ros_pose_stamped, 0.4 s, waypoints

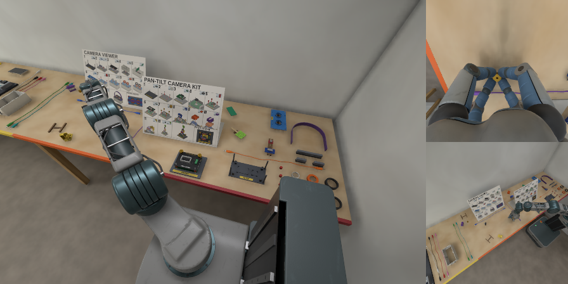R 629 -417 38, 0 0 -100, -71 -70 0, 14, tips 0 -16 157, 16 0 156, 0 17 157, -17 0 156. Base. Head -74 50. Camera -39 89 752, 17 -61 -77, -96 -27 0
pose: {position: {x: 0.6294, y: -0.4168, z: 0.0375}, orientation: {x: 0.923, y: -0.384, z: 0.000, w: 0.001}}
gripper: {position: 0.0137}
thumb: {thumb_x: 0.0000, thumb_y: -0.0157, thumb_z: 0.1571}
index: {index_x: 0.0164, index_y: 0.0000, index_z: 0.1565}
middle: {middle_x: 0.0000, middle_y: 0.0170, middle_z: 0.1574}
ring: {ring_x: -0.0168, ring_y: 0.0000, ring_z: 0.1564}
base: {forward: 0.0000, left: 0.0000, turn_left: 0.000}
head: {pan: -1.299, tilt: 0.878}

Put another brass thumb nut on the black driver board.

pose: {position: {x: 0.5873, y: -0.4071, z: 0.1111}, orientation: {x: 0.888, y: -0.460, z: -0.002, w: 0.004}}
gripper: {position: 0.0000}
thumb: {thumb_x: 0.0000, thumb_y: -0.0120, thumb_z: 0.1556}
index: {index_x: 0.0120, index_y: 0.0000, index_z: 0.1540}
middle: {middle_x: 0.0000, middle_y: 0.0105, middle_z: 0.1546}
ring: {ring_x: -0.0123, ring_y: 0.0000, ring_z: 0.1542}
base: {forward: 0.0002, left: 0.0000, turn_left: 0.000}
